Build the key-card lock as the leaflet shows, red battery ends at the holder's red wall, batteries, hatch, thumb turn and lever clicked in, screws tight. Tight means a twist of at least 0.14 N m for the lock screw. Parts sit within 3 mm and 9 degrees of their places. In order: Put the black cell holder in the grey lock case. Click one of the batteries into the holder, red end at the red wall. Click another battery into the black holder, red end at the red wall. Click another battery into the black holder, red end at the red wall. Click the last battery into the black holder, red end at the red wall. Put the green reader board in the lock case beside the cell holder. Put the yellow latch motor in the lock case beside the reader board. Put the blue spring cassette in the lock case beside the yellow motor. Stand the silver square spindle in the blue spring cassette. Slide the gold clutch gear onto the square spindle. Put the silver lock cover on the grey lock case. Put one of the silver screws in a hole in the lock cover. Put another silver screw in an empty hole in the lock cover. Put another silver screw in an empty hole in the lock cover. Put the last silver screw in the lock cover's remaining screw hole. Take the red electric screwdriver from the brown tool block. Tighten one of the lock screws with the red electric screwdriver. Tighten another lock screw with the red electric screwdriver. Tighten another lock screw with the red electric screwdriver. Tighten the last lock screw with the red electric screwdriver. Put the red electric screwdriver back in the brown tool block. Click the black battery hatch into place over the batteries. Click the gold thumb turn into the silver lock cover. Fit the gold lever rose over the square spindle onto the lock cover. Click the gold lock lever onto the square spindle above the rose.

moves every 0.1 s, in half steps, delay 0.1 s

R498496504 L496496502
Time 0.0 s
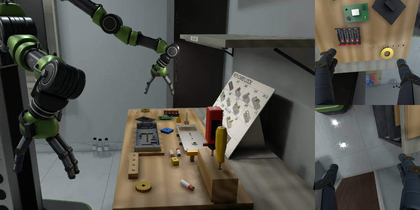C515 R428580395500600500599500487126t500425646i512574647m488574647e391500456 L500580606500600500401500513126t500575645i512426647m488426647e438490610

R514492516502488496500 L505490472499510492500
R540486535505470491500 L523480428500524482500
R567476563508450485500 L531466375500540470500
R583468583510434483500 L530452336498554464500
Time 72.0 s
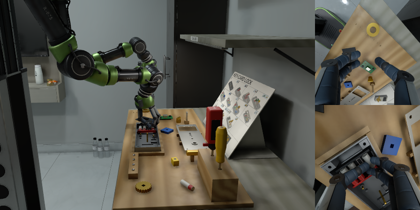C515 R490603533523597494590476463000t500495642i512514645m488503642e428526477 L486572601499600500579501562031t500525646i512477647m488477647e394535563

hold
hold
hold
R493522491
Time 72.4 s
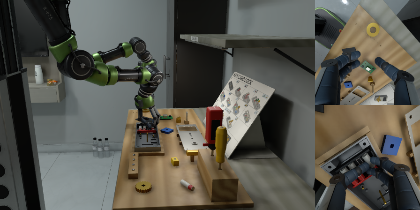C515 R490603533523597494590476463000t500495642i512514645m488503642e428526477 L486572601499600500579501562031t500525646i512477647m488477647e394535563

R495510495
R496498498
R498486502
R498476502
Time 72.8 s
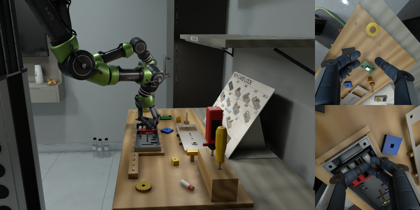C515 R490602533520598493590478463000t500495642i512513646m488505643e429526477 L487573601499600500579501562031t500525646i512477647m488477647e394535563

R498468502t500492504i500499501m500507504
R496474500m500506503
hold
hold
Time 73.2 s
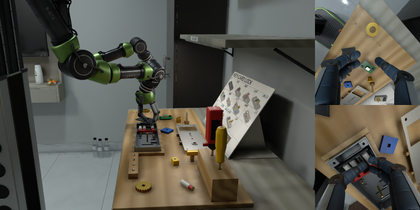C515 R489598534519598492591479463005t500489645i512511646m488511646e429525477 L487572601499600500579501562031t500525646i512477647m488477647e393535562

hold
R498500496500470500500 L500498498
R499500494500438498500 L498498498
R497500492500414498500
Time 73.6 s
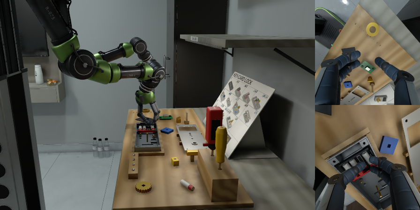C515 R490598534520598494593479471008t500487646i512512647m488512647e429525478 L487572601499600500579501562031t500525646i512477647m488477647e394535562

R497500492500408498500
R497500492500408498500
R497502494498414498500
R497506494498440498500
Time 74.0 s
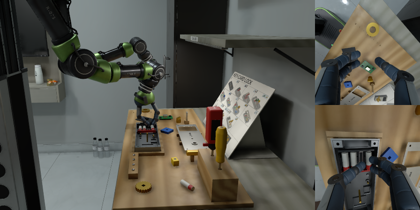C515 R489598533521598506595478523008t500487646i512512647m488512647e429525478 L487572601499600500579501562031t500525646i512477647m488477647e393535562

R497512496
R498516498500490500500
R498520498
R496520498
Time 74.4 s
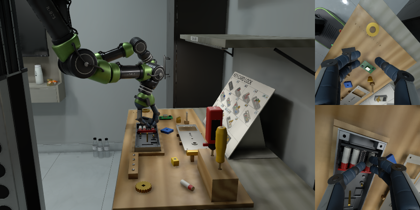C515 R489600533520597509588478542008t500487646i512512647m488512647e429525479 L487572601499600500579501562031t500525646i512477647m488477647e394535562

R493524493
R493526493
R493524493
R493524491
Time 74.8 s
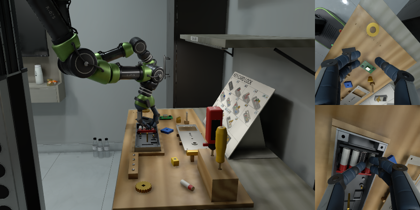C515 R490602533521597511588476542008t500487646i512512644m488512647e429524479 L487572601499600500579501562031t500525646i512477647m488477647e394535562

Ri500501503
hold
Ri500500504
hold
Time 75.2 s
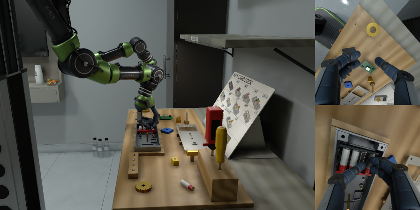C515 R490602533522597511587476542008t500487646i512512644m488512647e429524479 L487572601499600500579501562031t500525646i512477647m488477647e394535563

Ri500501505
hold
Ri500502505
Ri500503505
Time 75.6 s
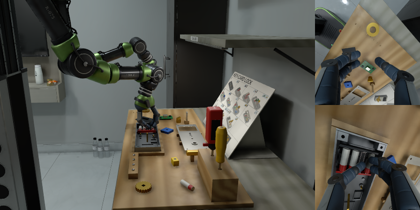C515 R490601533522597511587476542007t500487646i512511645m488512647e429525479 L487572601499600500579501562031t500525646i512477647m488477647e394535563

hold
Ri500504505
Rt500498500i500506505m500501500
R494508487498498500500t500490500i500516505m500510500
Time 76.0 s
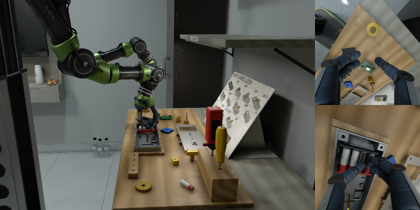C515 R490601533522597511587476542007t500487646i512510646m488512647e429525479 L487572601499600500579501562031t500525646i512477647m488477647e394535563

R496484481503496494500t500482500i500528504m500518500
R506472450504482484500t500476500i500538502m500524500
R517468411503464476500t500474500i500527498
R524480372493448477500t500478499i500508497m500512500
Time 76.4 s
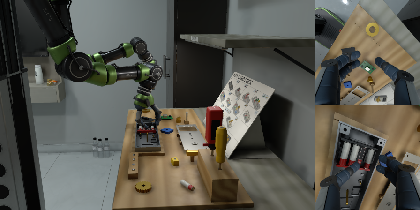C515 R491598529526595515583470547047t500470646i512538650m488530647e426527475 L487573602499600500579501562031t500525646i512477647m488477647e394535563

R530490353482440484500t500490499i500496497
R535496347473438493500t500500501m500502500
R539500346468436502500t500505501
R558498324463434506500i500498500
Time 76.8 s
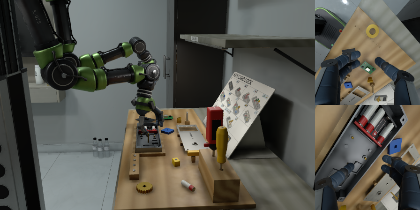C515 R494597508527595517560469574057t500465645i512539646m488538647e417532465 L486572602499600500579501562031t500525646i512477647m488477647e393535562

R560498320464430514500
R561498318468430516500t500488501
R549502331475428519500t500494500
R539502344480430516500t500499500
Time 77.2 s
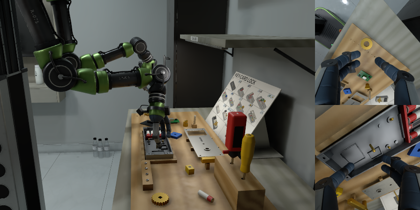C515 R505598474512599508522489597061t500460646i512538647m488538647e420532459 L488572600499600500579501561031t500525646i512477647m488477647e394535562

R535498349484430512500
R534500351487430508500
R537500347489430507500
R539506348491432507500
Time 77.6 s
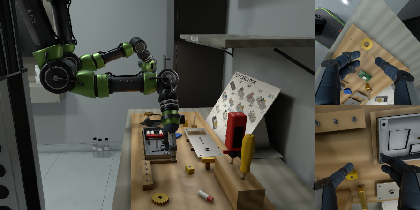C515 R511598448503600504481497598060t500461646i512538647m488538647e421532454 L486572602499600500579501562031t500525646i512477647m488477647e393535562

R541508350493434505500
R534514367495442505500
R527518391496452503500
R517516428498468502500
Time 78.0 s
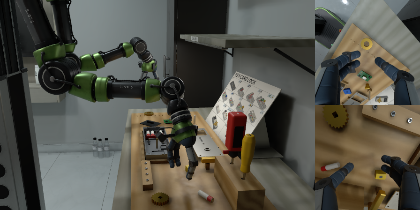C515 R517599427498600501451498587060t500461646i512538647m488538647e423531450 L487572601499600500579501562031t500525646i512477647m488477647e394535563

hold
hold
hold
hold
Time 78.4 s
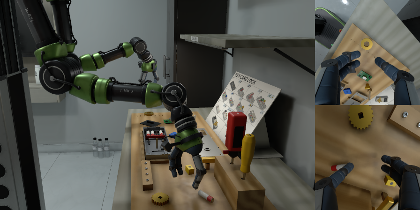C515 R518601420497600501442498581060t500461646i512538647m488538647e426530447 L487572601499600500579501562031t500525646i512477647m488477647e393535562

hold
hold
hold
R498500502
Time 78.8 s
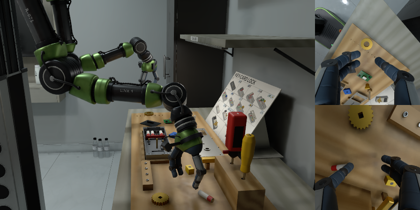C515 R519601420497600500442498581060t500461646i512538647m488538647e425530447 L487572601499600500579501562031t500525646i512477647m488477647e393535562

hold
hold
hold
R498462500m500499500
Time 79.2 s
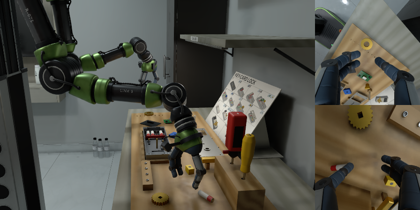C515 R518601421497600500442498581060t500461646i512538647m488538647e425530447 L487572601499600500579501562031t500525646i512477647m488477647e393535562

R498422500500498498500t500504500i500497500m500497500
R498382500t500503500m500498500
R496362502502498498500t500504500i500497500m500497500
R496350502502500498500t500501500i500499500m500499500
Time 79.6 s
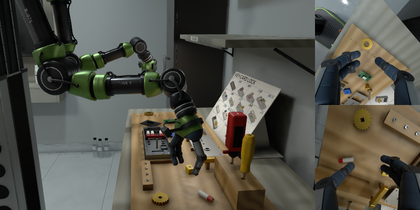C515 R519588421498600500441499581056t500463646i512536647m488536647e424531447 L487572601499600500579501562031t500525646i512477647m488477647e393535562

R498346500502500498500
R500346496502500498500
R507350491504498497500
R523364473507498493500
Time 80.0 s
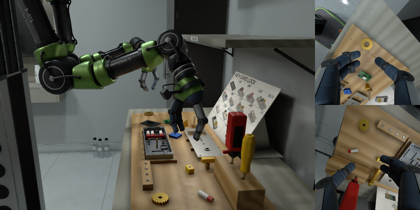C515 R519562421500600502441499581054t500464646i512535647m488535647e425530447 L487572601499600500579501562031t500525646i512477647m488477647e393535562

R542394451509496491500
R556464434509496489500
R559538433510494487500
R542602451507496489500
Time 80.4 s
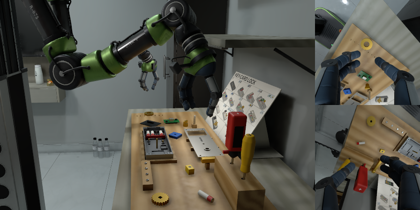C515 R526547413505600507439498579054t500464646i512535647m488535647e435526442 L487572601499600500579501562031t500525646i512477647m488477647e394535562

R523634473505498491500
R505652491
R498656500500500496500
R496652503500500496500
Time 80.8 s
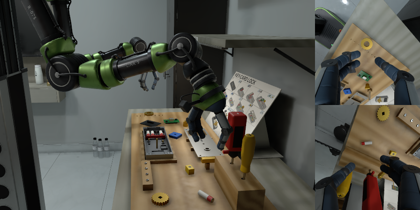C515 R531569407509599510438498578054t500464646i512535647m488535647e434527440 L487572601499600500579501562031t500525646i512477647m488477647e393535562

R496644503
R496626502500500496500
R496602502
R496564502
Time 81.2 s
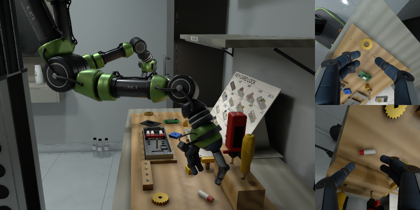C515 R531593408510599511438498578054t500464646i512535647m488535647e432527441 L487572601499600500579501562031t500525646i512477647m488477647e393535562

R496528502500498498500
R498506502
hold
hold
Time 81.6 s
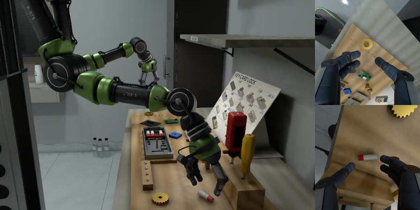C515 R531599408511599511437498578054t500464646i512535647m488535647e432527440 L487572601499600500579501562031t500525646i512477647m488477647e393535562

R498510500500502500500
R496524500
R496532500
R498530502
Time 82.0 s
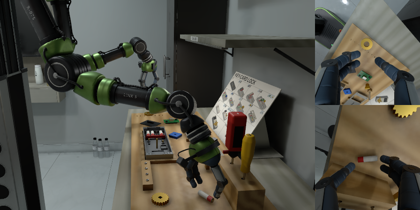C515 R531602408511599511438498578054t500464646i512535647m488535647e433527440 L487572601499600500579501562031t500525646i512477647m488477647e393535562

R498522500
R498514500
R498504500
hold
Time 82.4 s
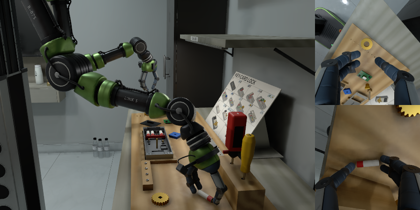C515 R531606408511599511438498578054t500464646i512535647m488535647e434526440 L487572601499600500579501562031t500525646i512477647m488477647e393535562

hold
hold
Rt500504500i500496500m500496500
Rt500505500i500495500m500495500
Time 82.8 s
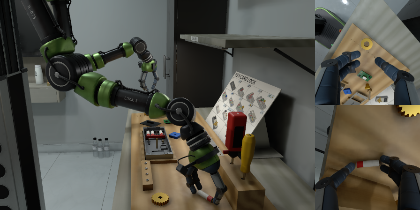C515 R531606408511599511438498578054t500464646i512535647m488535647e434526440 L487572601499600500579501562031t500525646i512477647m488477647e393535562

Rt500505500i500495500m500495500
Rt500506500i500495500m500495500
Rt500506500i500495500m500494500
Rt500501500i500499500
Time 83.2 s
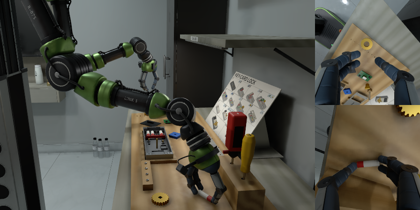C515 R531606408511599511438498578044t500469646i512530647m488530647e434526440 L487572601499600500579501562031t500525646i512477647m488477647e393535562

Rt500504499i500497499m500497499
Rt500508497i500494498m500494498
Rt500513496i500491498m500492498
Rm500492498
